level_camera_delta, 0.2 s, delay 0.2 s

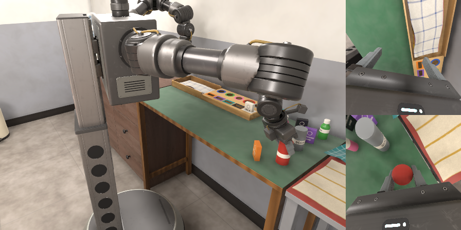R 383 484 711, 45 88 13, 28 0 -96, 43. L 66 380 1378, 1 100 0, 98 -1 19, 110. Base. Camera 547, -1 44 90, 100 2 0

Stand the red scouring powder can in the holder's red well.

R500482501500500500497 L500500500 B500500500
